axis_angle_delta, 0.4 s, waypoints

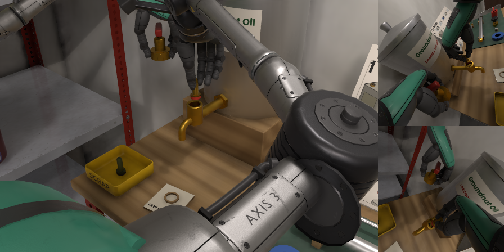R 602 43 217, -1 -1 -100, 92 38 -1, 2, tips 15 38 124, 21 54 126, 4 56 125, -13 49 122, -28 51 109. L 661 169 230, 0 -1 -100, -56 83 -1, 36, tips 16 -22 124, 21 -72 125, 4 -73 125, -12 -67 122, -28 -70 110. Camera 35 -337 554, 69 48 -54, 56 -83 -2

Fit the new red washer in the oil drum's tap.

right position: -0.2 0.1 -0.8; rotation: 0.79 -0.62 0.00 5.0; gripper: 0.1; thumb: 0.2 1.2 -0.4; index: -0.1 -0.7 -0.2; middle: 0.0 -0.5 -0.2; little: 0.0 0.0 0.0
left position: 0.0 0.0 0.1; gripper: 2.1; thumb: 0.3 -2.8 -0.8; index: -0.1 1.7 -0.5; middle: 0.1 1.2 -0.4; ring: 0.0 0.0 0.0; little: 0.0 0.0 0.0
